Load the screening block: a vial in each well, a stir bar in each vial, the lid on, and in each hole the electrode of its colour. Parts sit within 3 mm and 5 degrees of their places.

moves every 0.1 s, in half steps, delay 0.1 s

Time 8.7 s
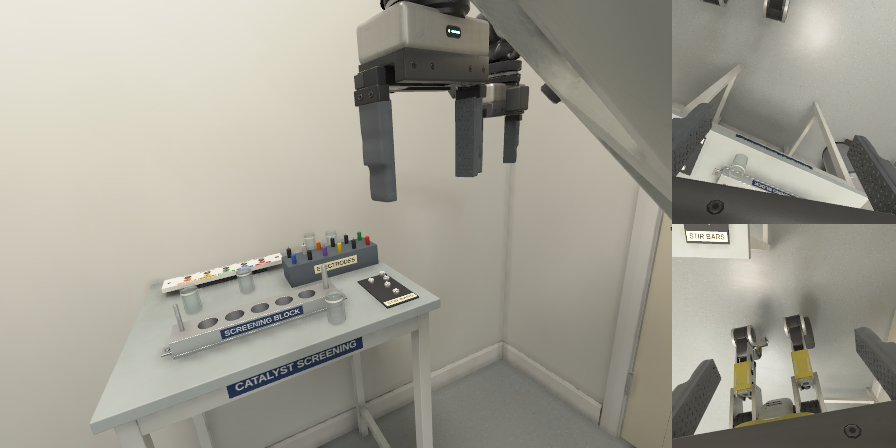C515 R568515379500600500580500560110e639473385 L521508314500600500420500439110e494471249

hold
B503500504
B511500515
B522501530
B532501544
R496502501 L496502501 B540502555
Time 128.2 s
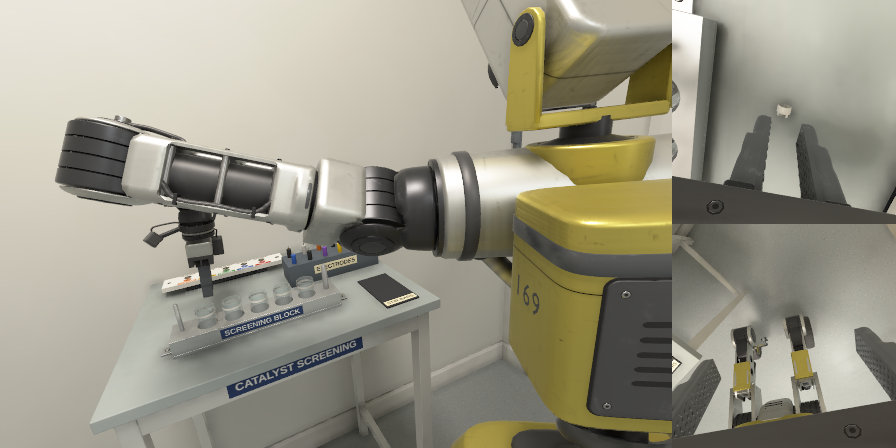C515 R609515405500600500599500483110e662472358 L421570396490599497462500593022e439495329

L500504500487500532500
L500506500487500534500
L500506500485500533500
L500508500485500531500
L500510500487500532500
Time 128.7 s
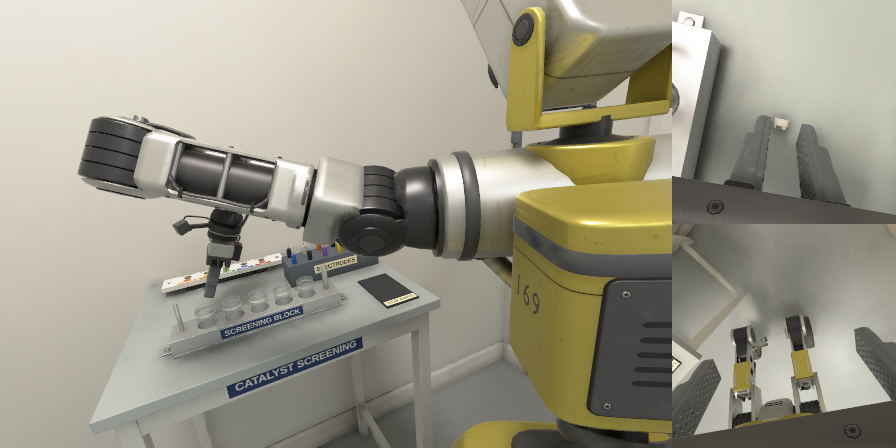C515 R609515405500600500599500483110e662472358 L421571396460590483463500593022e439494337

L500512500491500525500
L500514500494500515500
L500510500498500508500
hold
hold
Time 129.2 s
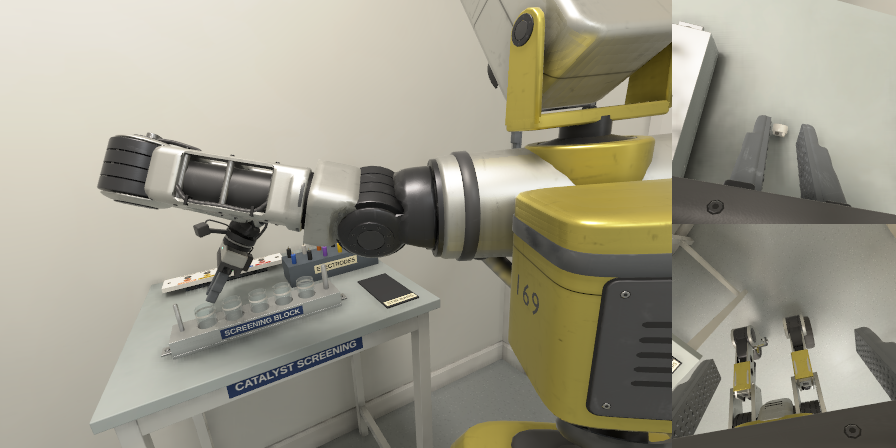C515 R609515405500600500599500483110e662472358 L421573396445581479463499593022e438499343

hold
L499508496498510499500
L498516493498518499500
L497520495500512500500
L498524499
L499522502
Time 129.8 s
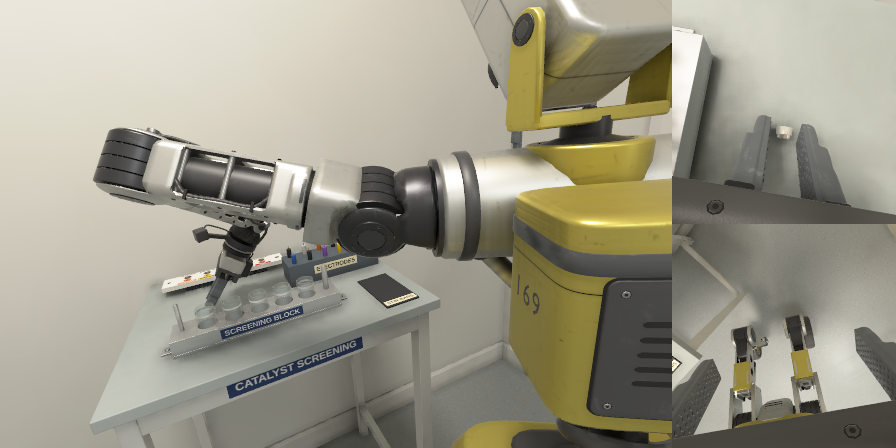C515 R609515404500600500599500483110e662472358 L420576395444581483470500595022e438497342

L500516500
L501508498
hold
hold
hold
L499500502500500500485
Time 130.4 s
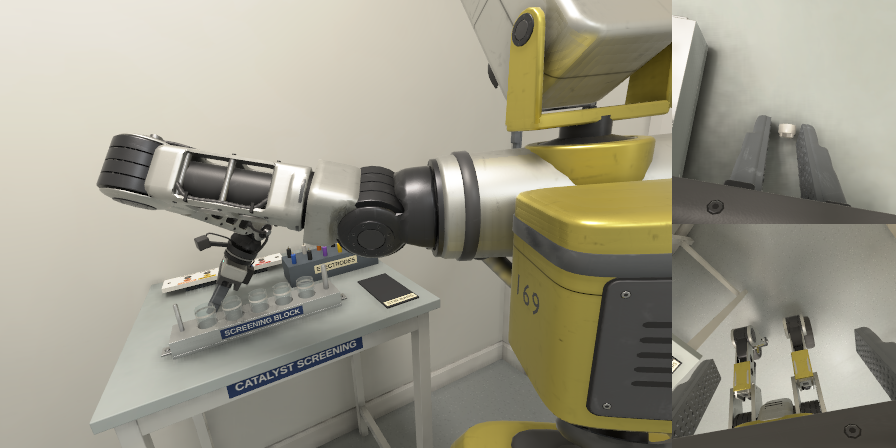C515 R609515405500600500599500483110e662472358 L420580395444581483470500595022e438499343

hold
L500500500
hold
L500492500501500498500
L500480500502500494504
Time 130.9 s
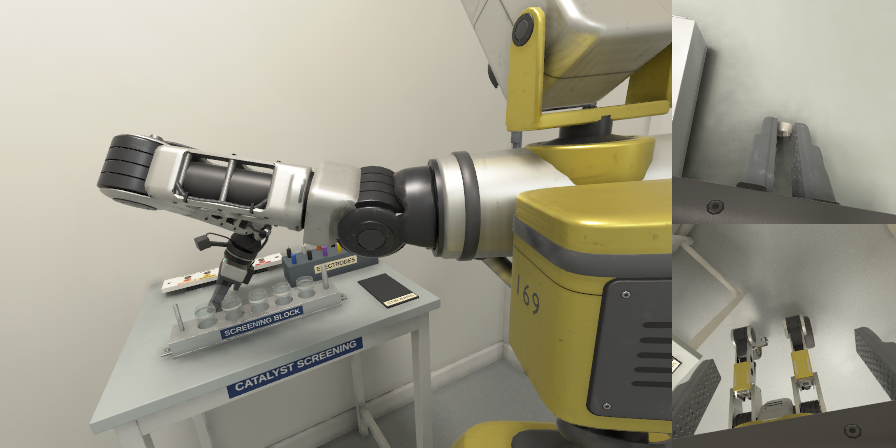C515 R609515405500600500599500483110e662472358 L420580395444581483470500595012e438499344

L500478500504500486500
L500486500509498475500
L500492500511498468500
L500494500512498464500
L500494500512498464500
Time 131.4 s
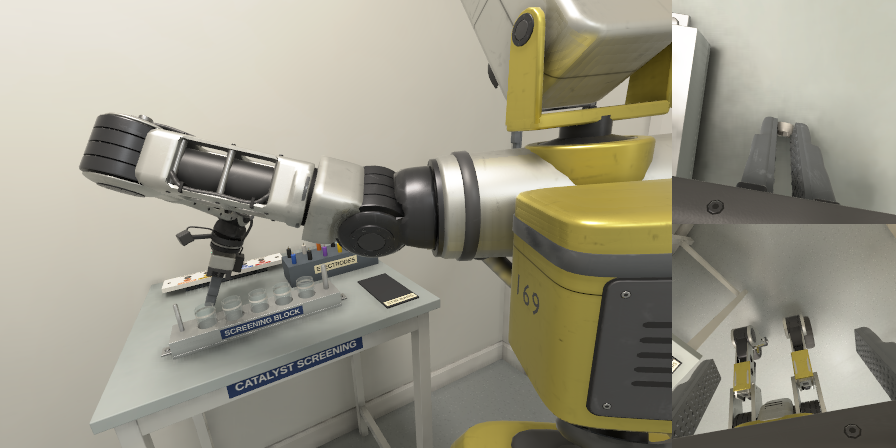C515 R609515405500600500599500483110e662472358 L420576395462592488469500595013e439494338

L500494500511498466500
L500494500511496466500
L500494500514496464500
L502496501514498464500
L502500501511498466500
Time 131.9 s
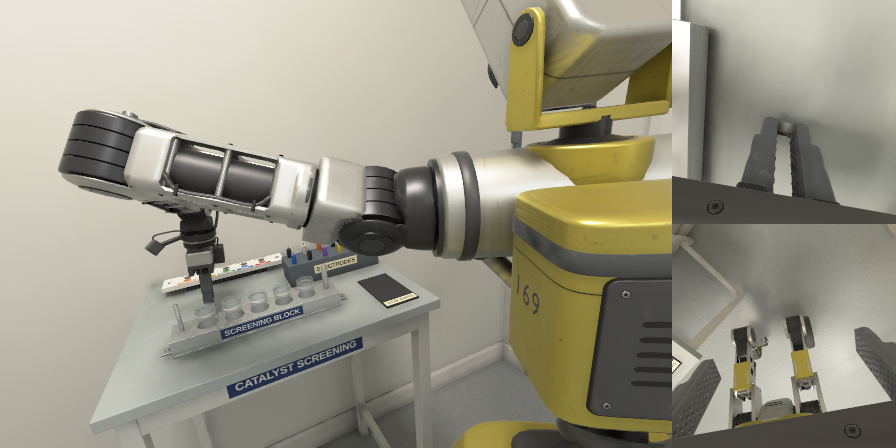C515 R609515405500600500599500483110e662472358 L420574395496600499466499594013e439493331

L501504502511498466500
L501506502513498466500
L502506501513498466500
L500506500513498466500
L501506502513498466500
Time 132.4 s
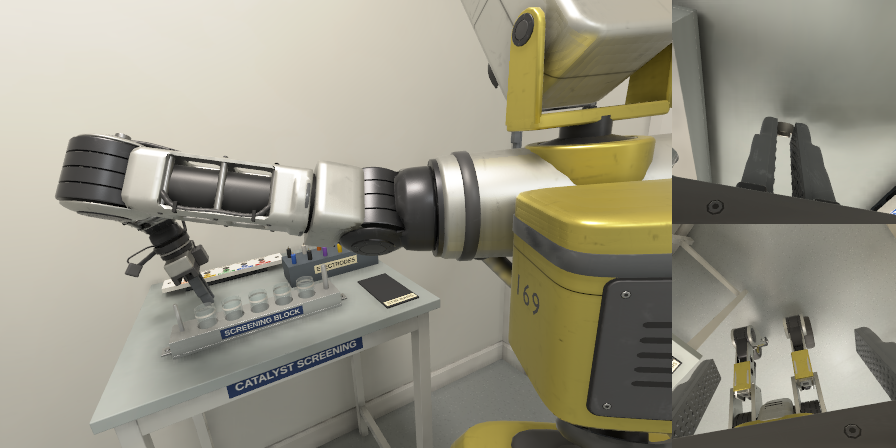C515 R609515405500600500599500483110e662472357 L420575395529595511464500593013e438499329

L501508502513498466500
L501506502512498470500
L500504500509498475500
L500504500506498485500
hold
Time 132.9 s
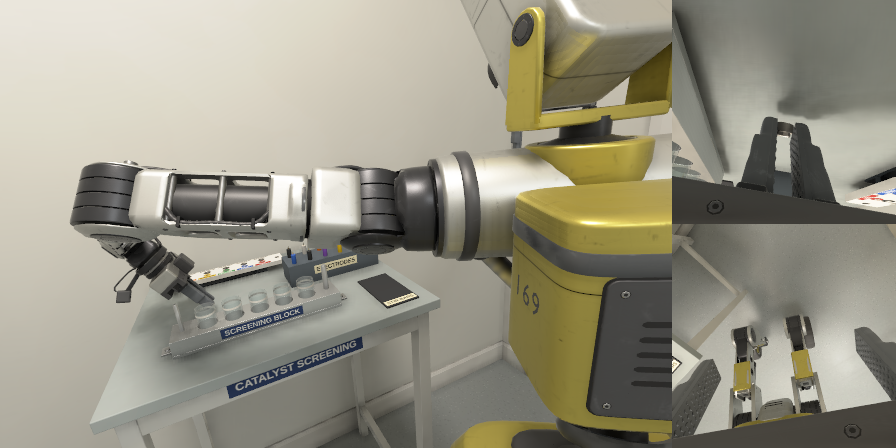C515 R609515405500600500599500483110e662472357 L421577396553582522463500593013e436507332

L500500500501500498500
hold
hold
L500508500
L501516498
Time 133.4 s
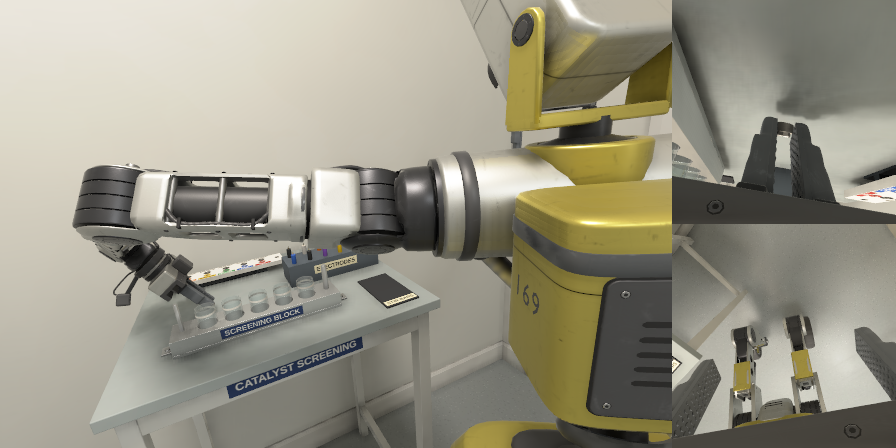C515 R609515405500600500599500483110e662472357 L421577396554581522462500593013e436507333

L501516498
L500510500
hold
L500502500
hold
hold
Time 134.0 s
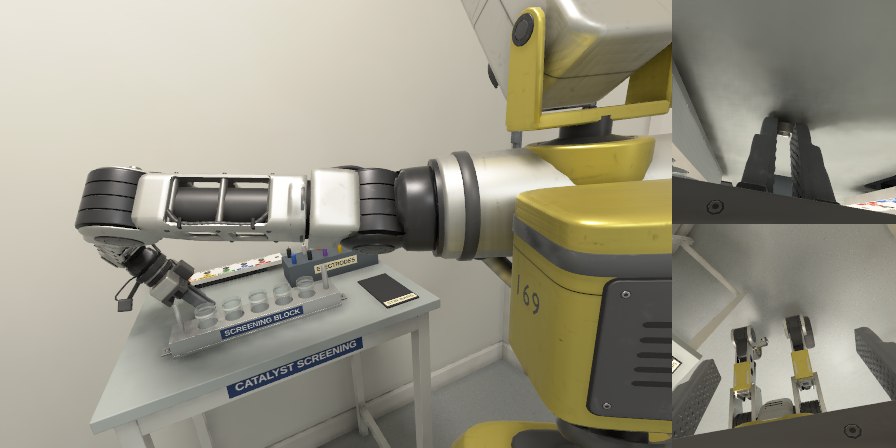C515 R609515405500600500599500483110e662472358 L421580396554581522462500593013e436508334

L500500500500500500510
hold
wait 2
L500498500
L500490500
L500482500e501502490
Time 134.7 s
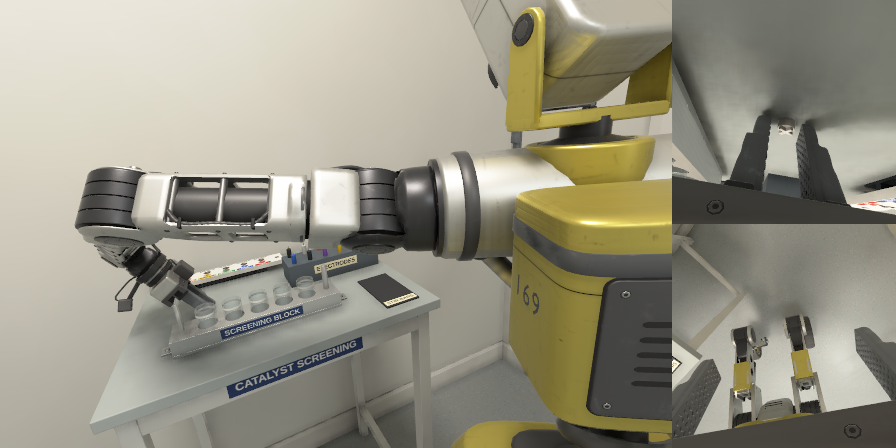C515 R609515405500600500599500483110e662472358 L421580396554581523462500593023e436508334

L500474500
L500472500
L500482500
hold
hold
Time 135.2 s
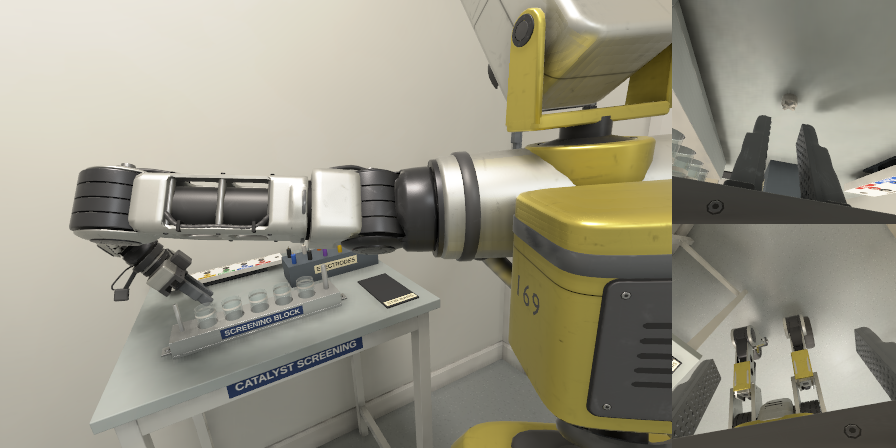C515 R609515405500600500599500483110e662472358 L421574396554581523462499593023e436507331

hold
L500496500496500507503
L500492500491500516500
L501488498489500524500
L502486501488500528500
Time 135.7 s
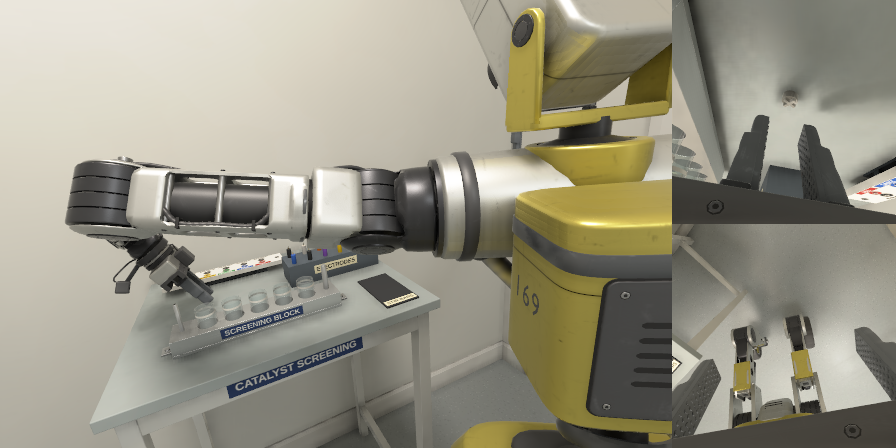C515 R609515405500600500599500483110e662472357 L421573396547586519462500593026e436506331

L502486501488500530500
L500488500487500532500
L498490499487500532500
L499494502488500530500
L499504502488500530500
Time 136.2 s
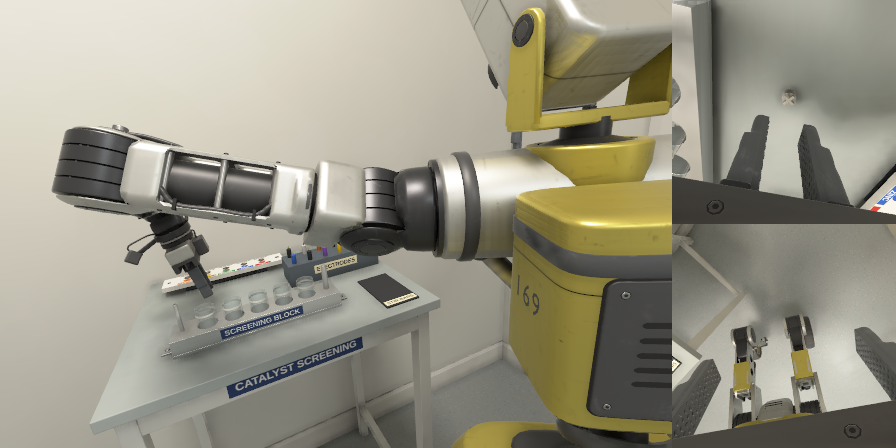C515 R609515405500600500599500483110e662472358 L421569396520598508462500593026e438497328

L500512500488500528500
L501518498492498521500
L500520500496500514500
L500514500498500506500
hold
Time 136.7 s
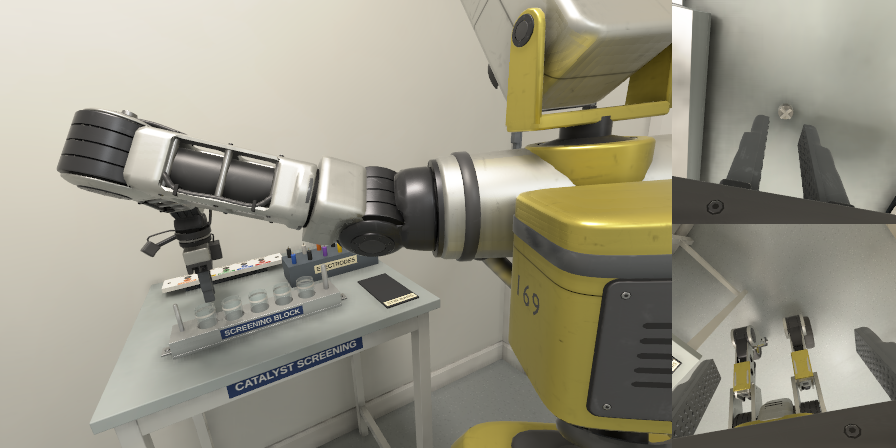C515 R609515405500600500599500483110e662472358 L421573396500600501462499593026e440493330

hold
hold
L496508499
L494516498
L496522499
L498524499
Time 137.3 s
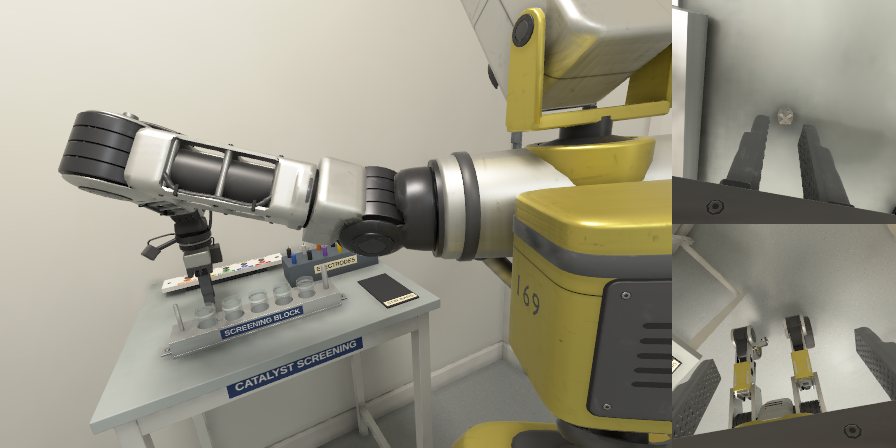C515 R609515405500600500599500483110e662472357 L420575396500600501462499592026e439494331

L500520500
L500516500e495512503
hold
L500502500
hold
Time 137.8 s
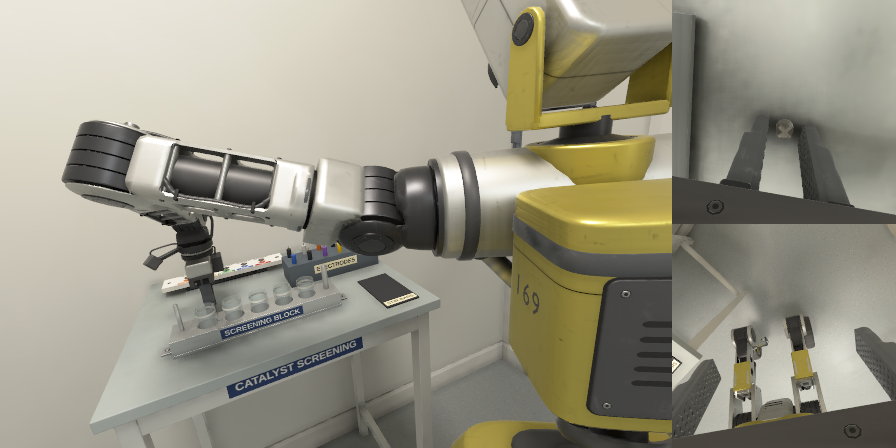C515 R609515405500600500599500483110e662472357 L420580396500600501462499592026e438496332

L500500500
L500500500498500499497
hold
L500500500500500500500
hold
hold
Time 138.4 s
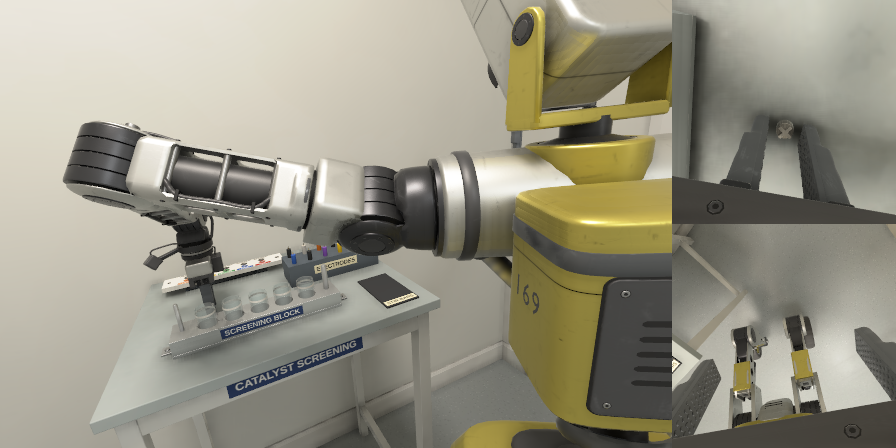C515 R609515405500600500599500483110e662472358 L420580396500600500462500592026e438496332

L500500500500500500497
hold
L500500500500500500497
hold
L500500500500500500497
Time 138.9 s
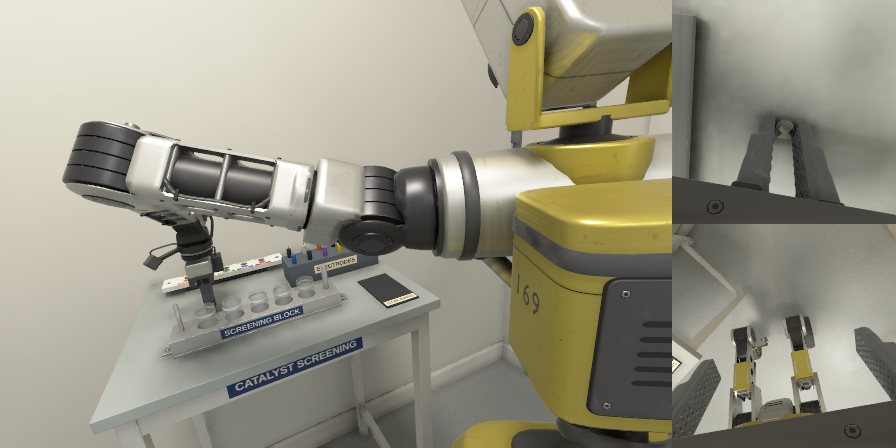C515 R609515405500600500599500483110e662472358 L420580396500600500462500592017e438496332

hold
L500500500500500500497
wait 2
L500500500500500500496
L500500500500500500509
L500496500
L502478501
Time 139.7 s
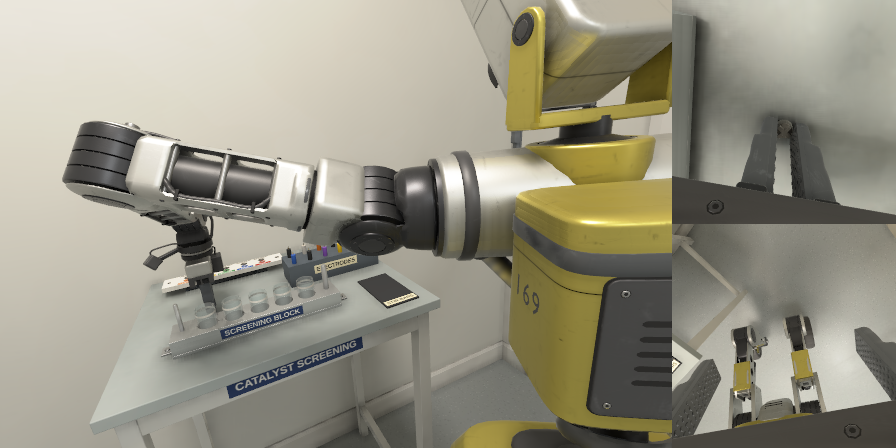C515 R609515405500600500599500483110e662472358 L420580396500600500462500592013e438496332

L509454498
L533436492
L559432487
L584450481
L599470477e520474466
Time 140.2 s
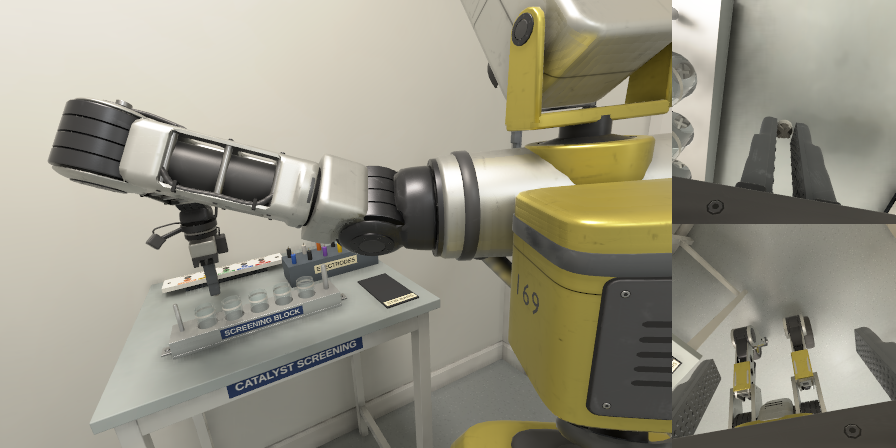C515 R609515405500600500599500483110e662472358 L427567394500600500462500592013e441490327

L604480476e517480469
L604482474e516480478
L604484476e513482483
L597492479
L564512486
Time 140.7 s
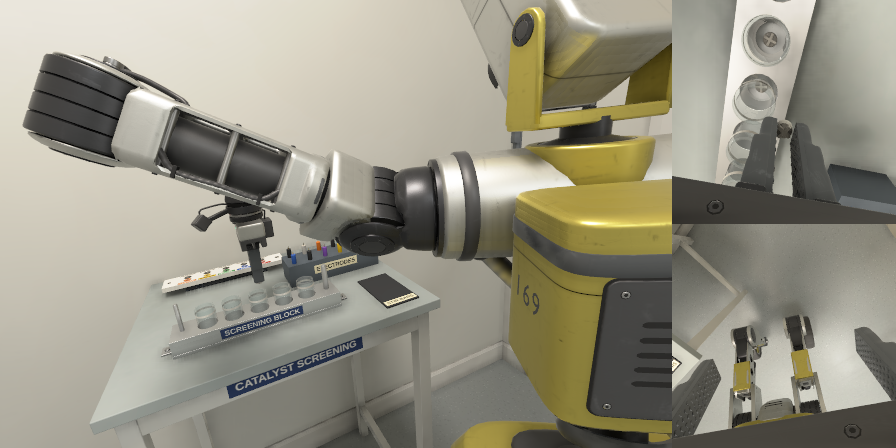C515 R609515405500600500599500483110e662472358 L455561387499600500462499592013e446483319

L527528493
L506522500
L502508501
hold
hold
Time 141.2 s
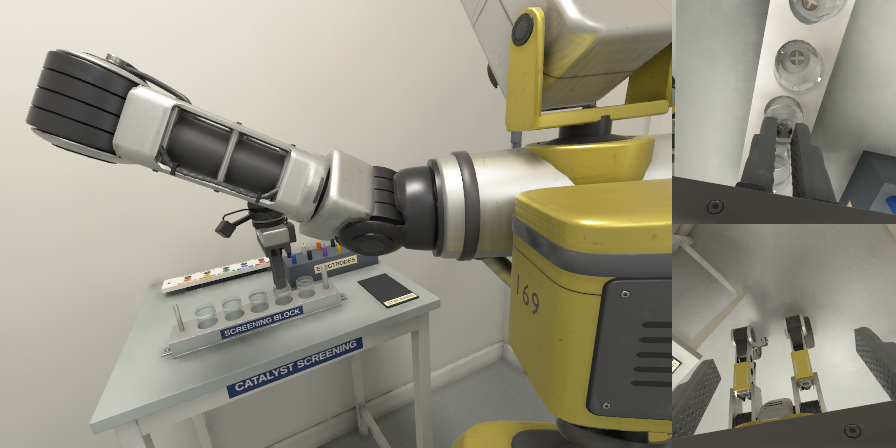C515 R609515405500600500599500483110e662472358 L464564385500600500462500592013e446483320

L502500501
L504500501
hold
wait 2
L500500500498500499500
hold
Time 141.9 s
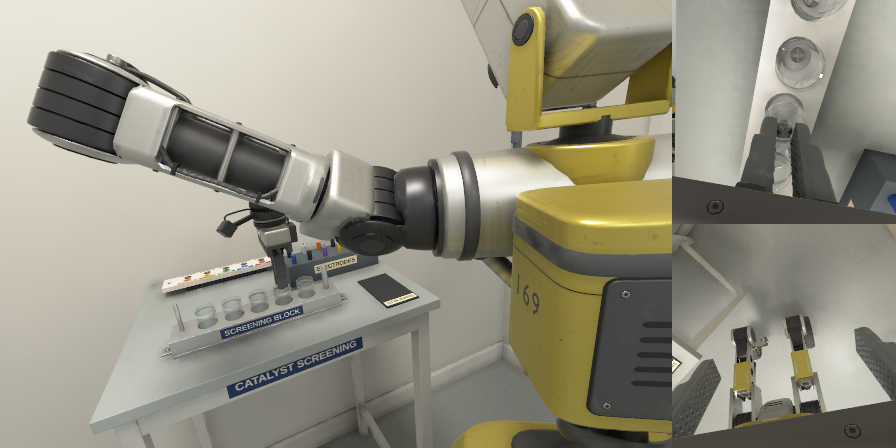C515 R609515405500600500599500483110e662472358 L465564385500600500462500592013e446483321

hold
L500500500502500501500
hold
hold
hold
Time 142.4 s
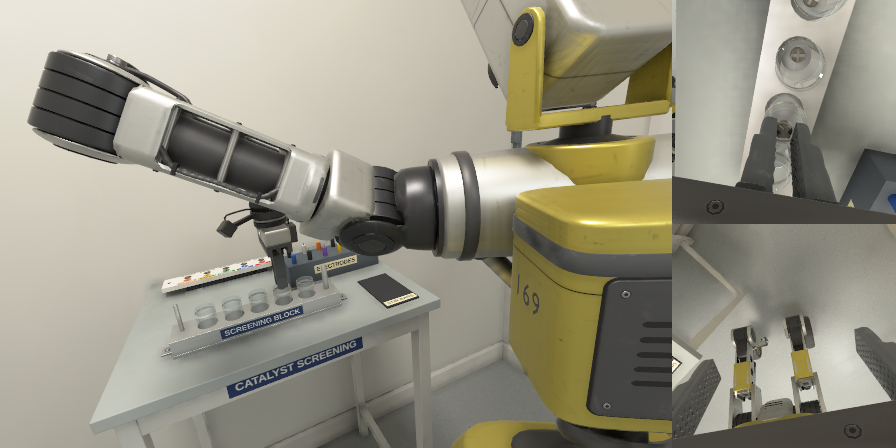C515 R609515405500600500599500483110e662472358 L465564385500600500462500592013e446483321

hold
L500500500498500499500
hold
L500500500502500501500
hold
hold
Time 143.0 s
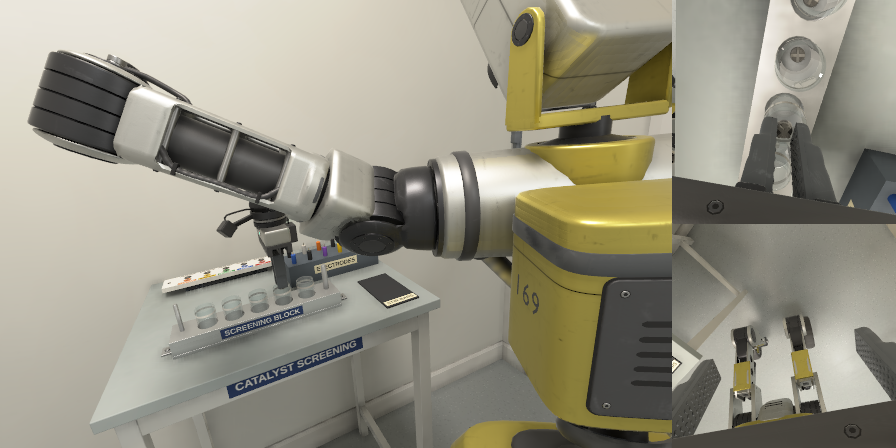C515 R609515405500600500599500483110e662472358 L465564385500600500462500592013e446483321

hold
L499500502500500500512
hold
hold
hold
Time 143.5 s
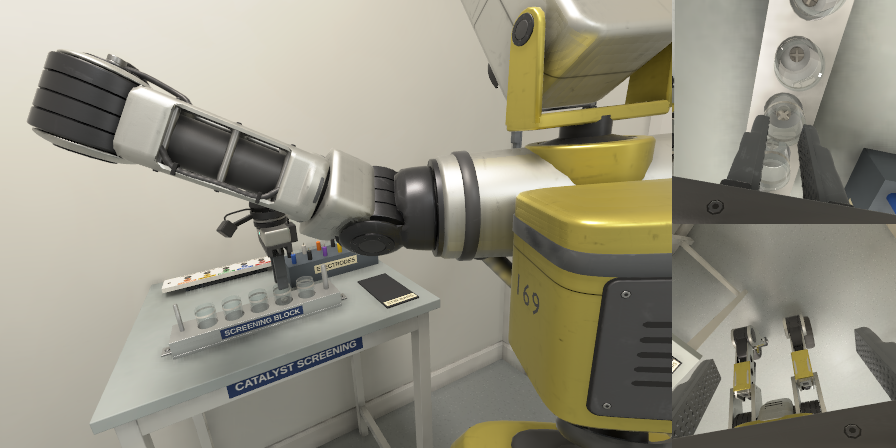C515 R609515405500600500599500483110e662472358 L465564385500600500462500592025e446483321

hold
L500498500
hold
L498498499
hold
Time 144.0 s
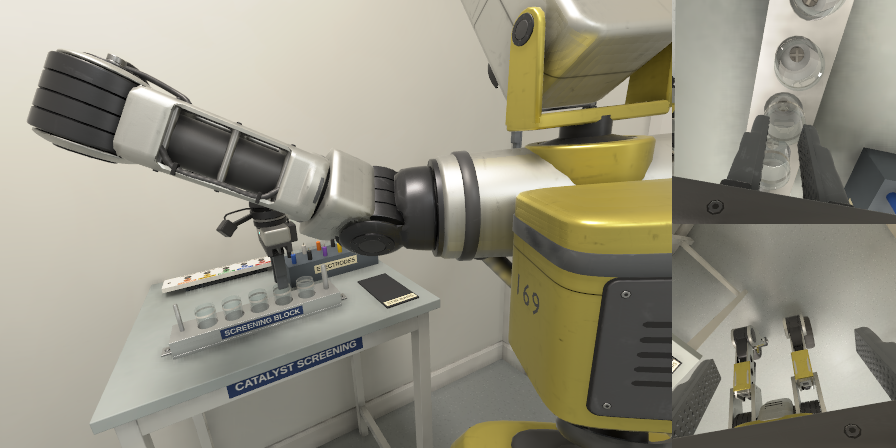C515 R609515405500600500599500483110e662472358 L465564385500600500462500592025e446483321

hold
hold
L488486515500500500540
L471476531500500500540
L451488551500500500540
L437502566499500502513
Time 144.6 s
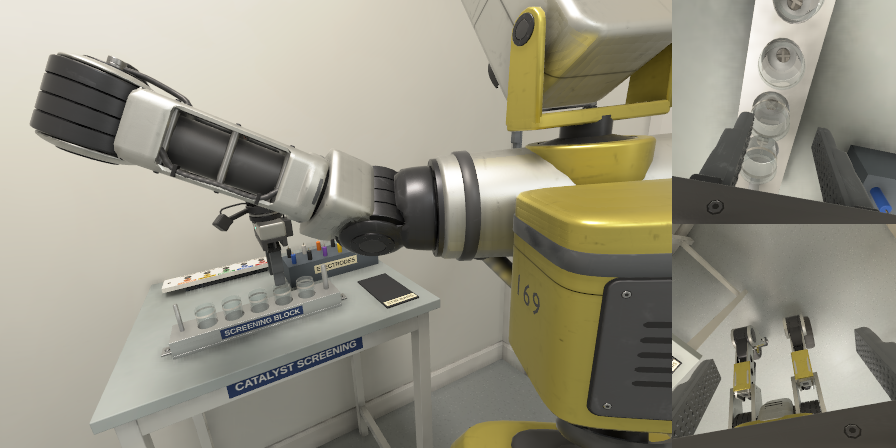C515 R609515405500600500599500483110e662472357 L461561389500600501462500592064e445483322

L432508575
L432508575
L430508574e477554556
L430510574
L430510574
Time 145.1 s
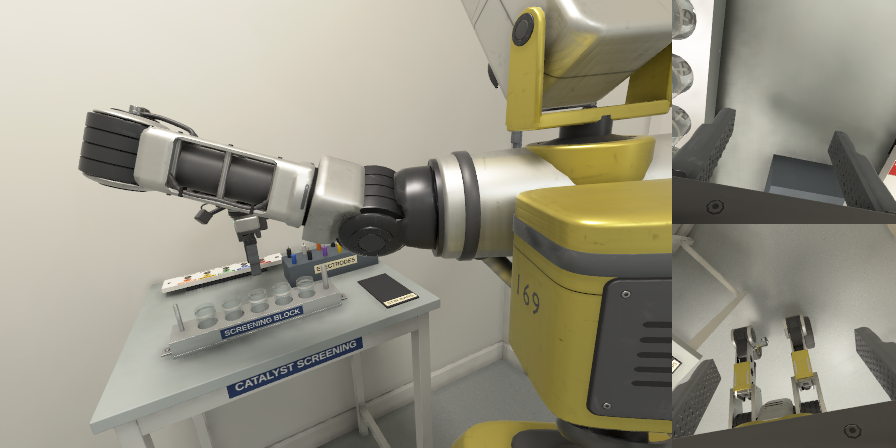C515 R609515405500600500599500483110e662472357 L443562409500600500462500592077e439494338

L430508574502502501500
L434508569
L438510560e513638580
L441512557499498502500e533606592
L446510562
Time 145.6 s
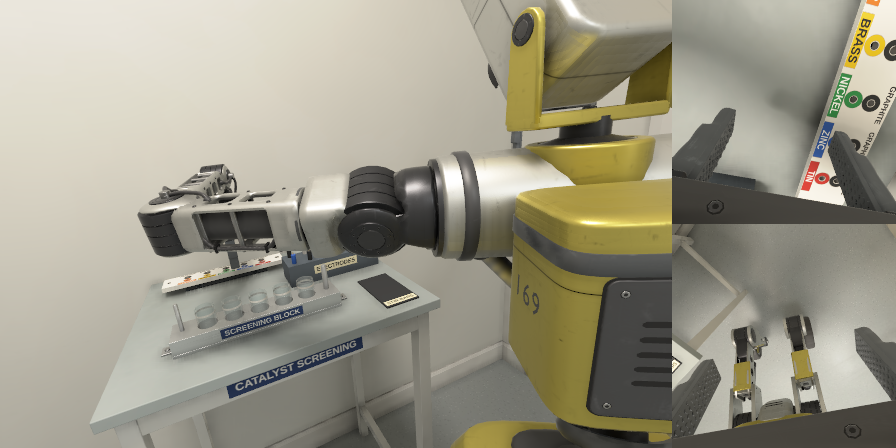C515 R609515405500600500599500483110e662472357 L425565427501600500462500593077e438523358

L451512559
L466522543
L479528525
L487520511501500502500
hold
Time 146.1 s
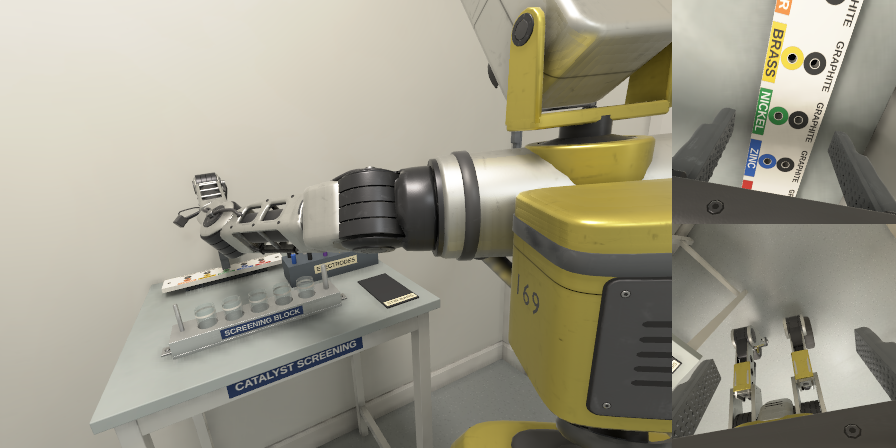C515 R609515405500600500599500483110e662472357 L414571440500600500462500593077e448530378

L498498501
hold
L500500500
L500508500
L501516498
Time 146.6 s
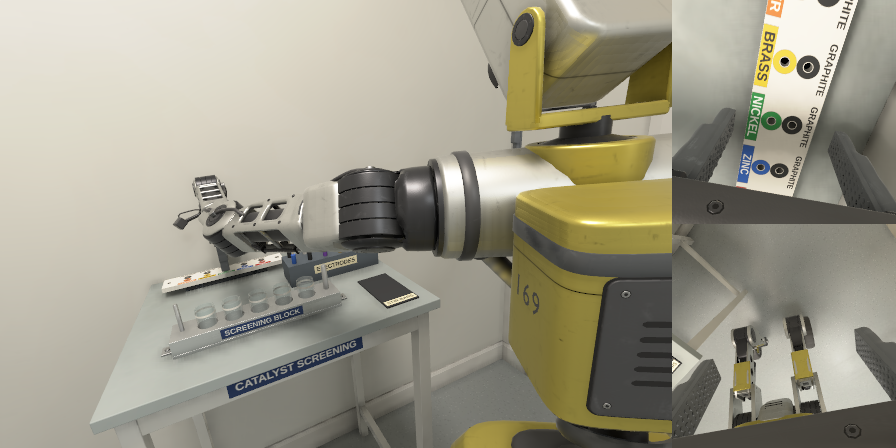C515 R609515405500600500599500483110e662472358 L414572440500600500462500593077e449530379

L501522498
L501524498
L500522500
L500516500
L502510501
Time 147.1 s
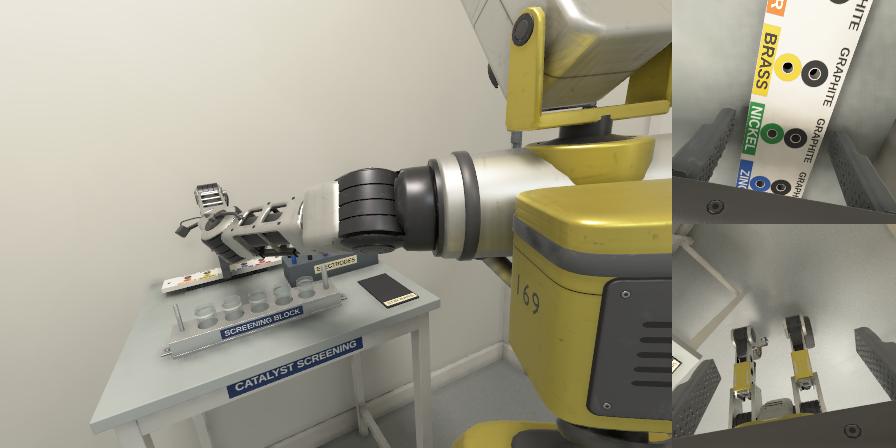C515 R609515405500600500599500483110e662472358 L414577440500600500462500593077e448532377

hold
hold
hold
L498498499500500500472
hold
L500500500
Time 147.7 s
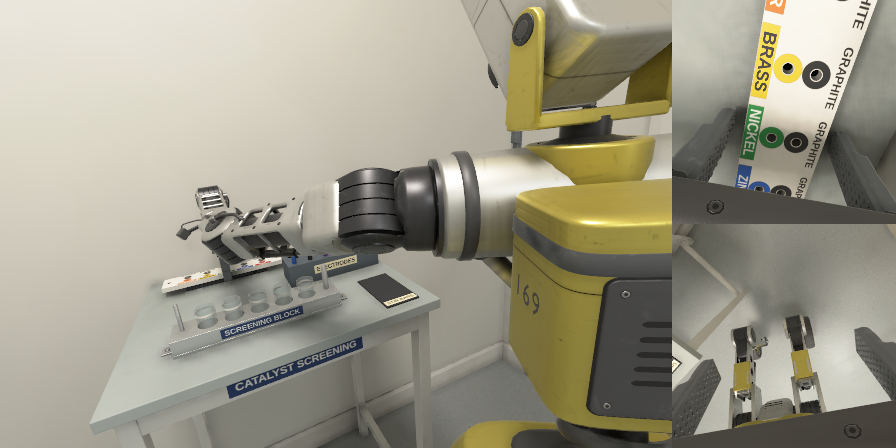C515 R609515405500600500599500483110e662472358 L414578440500600500462500593072e448533377

hold
L500490500
L500468500
L501438498
L503410495
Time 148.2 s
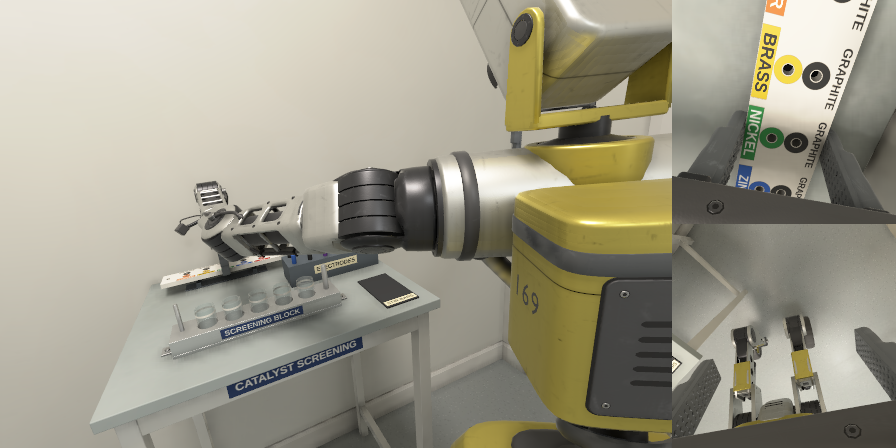C515 R609515405500600500599500483110e662472358 L414574440500600500462500593058e448532378

L514410479
L531432455
L543454433500498500500e449478405
L553470419e447440376
L561482413
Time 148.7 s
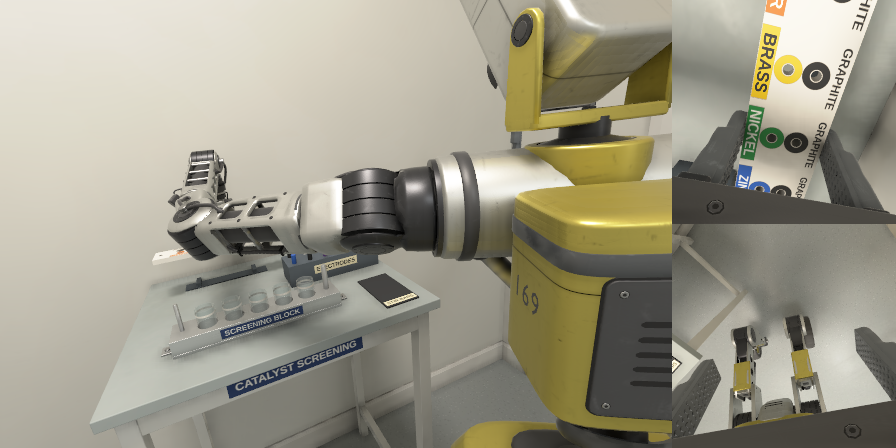C515 R609515405500600500599500483110e662472358 L421555429499600501461499592058e441525366

L565490412499502498500
L566496410
L564500410
L562500409499498498500
L562500409
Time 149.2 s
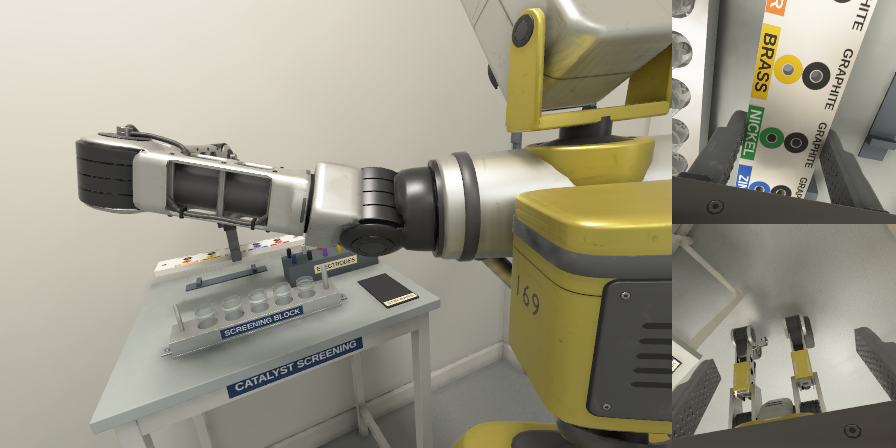C515 R609515405500600500599500483110e662472358 L438554404499600501462499593058e438498334

L559502410e527470416
L559504412e528484419
L551510427e525496430
L533520455
L513524481
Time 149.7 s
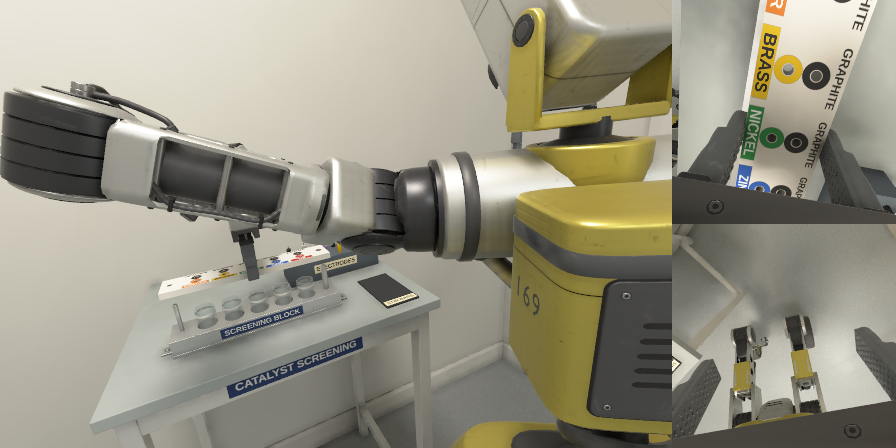C515 R609515404500600500599500483110e662473358 L452555382499600500462499592058e445491312

L503514495
hold
hold
L500500500
L500504500502500501500
L501510498
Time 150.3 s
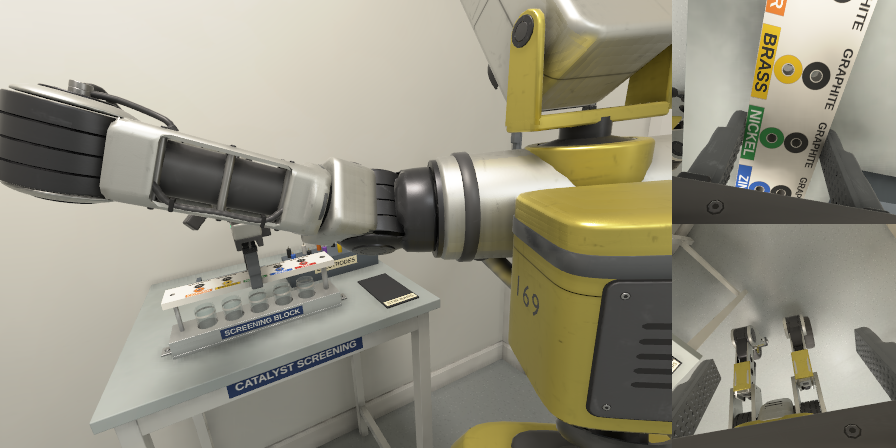C515 R609515405500600500599500483110e662473357 L453558381500600500462500592058e446491310

L501514498
L500520500
L500522500
L500522500
L500518500
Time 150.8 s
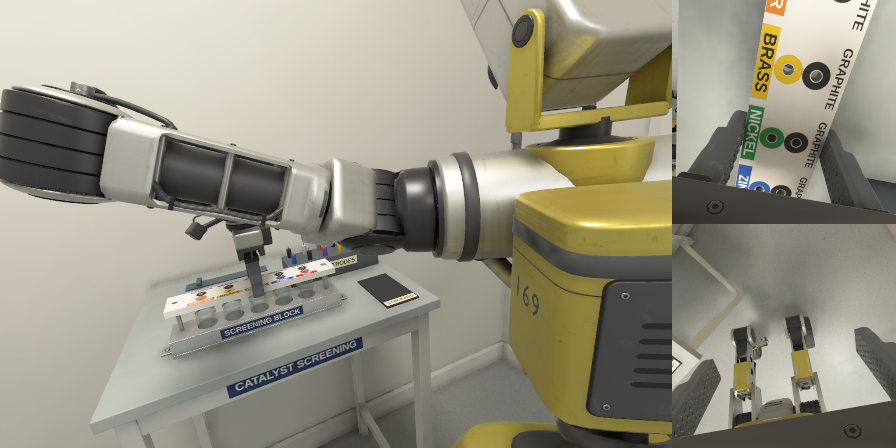C515 R609515405500600500599500483110e662473357 L453563381499600501462499592058e445491310

L500510500
hold
hold
L500502500500500500519
hold
L500502500
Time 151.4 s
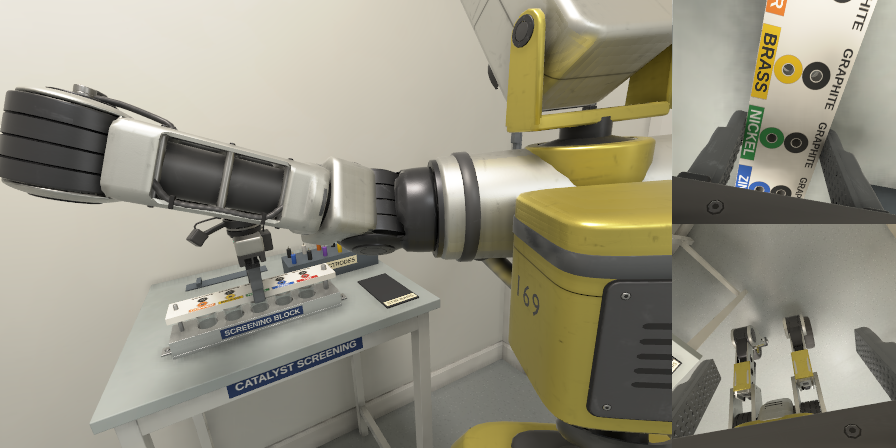C515 R609515405500600500599500483110e662473357 L453565380500600501462499592069e445491311

hold
L501486502500502500500
L504462507
L516454525500508500500
L537466556500518500500e472520559
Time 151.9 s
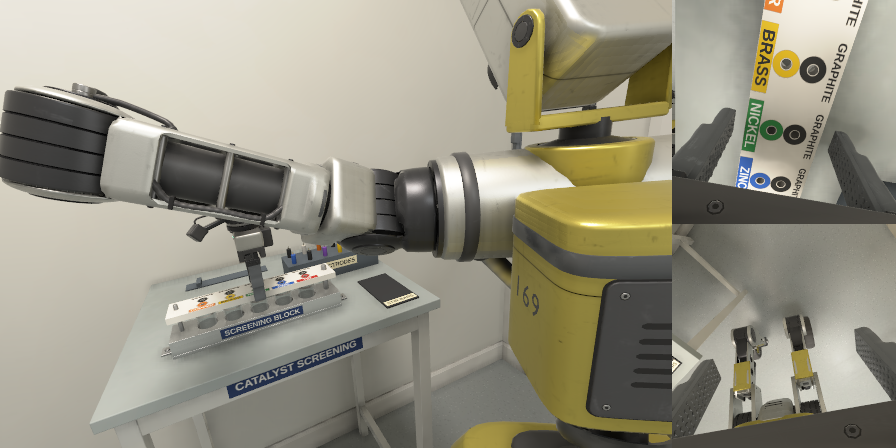C515 R609515405500600500599500483110e662473357 L453562381500600501463499593077e445491311

L551482578500524500500e461534591
L558490584500524500500e463544606
L558494584500526500500e470558612
L556494584500528500500e480582621
L556494584500528500500
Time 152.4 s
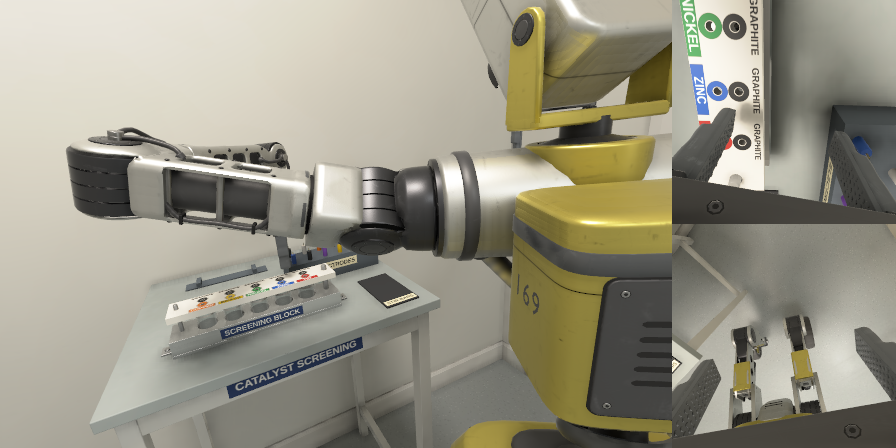C515 R609515405500600500599500483110e662472358 L467556401500600501483499599077e437501335

L556496584500528500500
L555496581501530498500e538606628
L557496582501530498500e552564615
L561494583502530501500e557528604
L560494585501528502500e558506592
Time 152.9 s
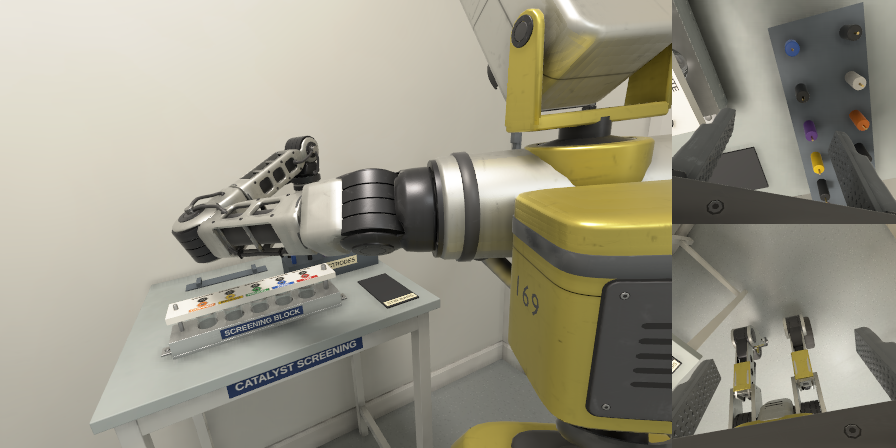C515 R609515405500600500599500483110e662472357 L482554424501600500511500599077e443528370

L558494584500526500500e559488582
L558498584500526500500e557476571
L549508571502522501500e547472554
L531524546502514499500e526482528
L513528522502508499500e508494508
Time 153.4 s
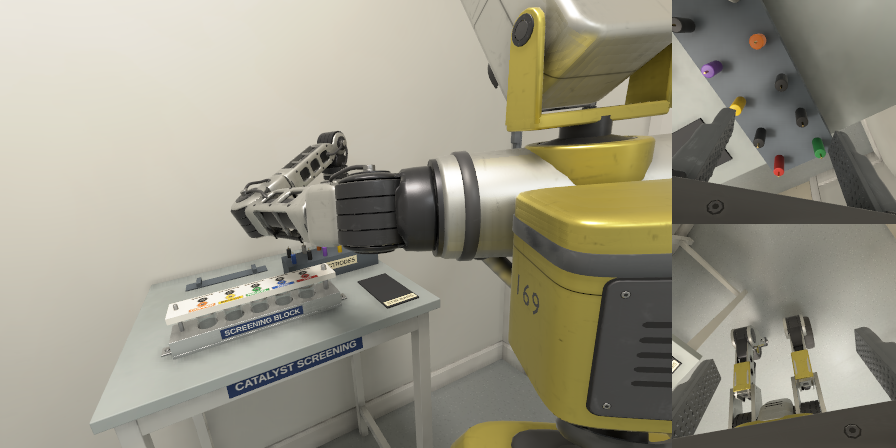C515 R609515405500600500599500483110e662472358 L498554446499600499535501594077e459525392

L504518507e501496502
hold
hold
L498500499
hold
